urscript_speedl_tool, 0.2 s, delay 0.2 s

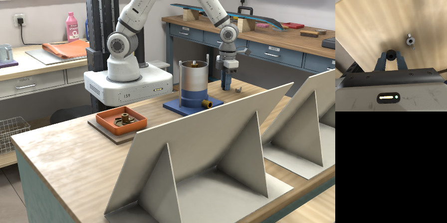R 244 515 1483, -1 100 0, 33 0 -94, 26. Camera 532, 0 39 92, 100 0 0

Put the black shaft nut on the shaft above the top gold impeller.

speedl(in_tool([-0.015, 0.007, -0.130, 0.00, 0.00, 0.00]), a=5)
rq_move(221)
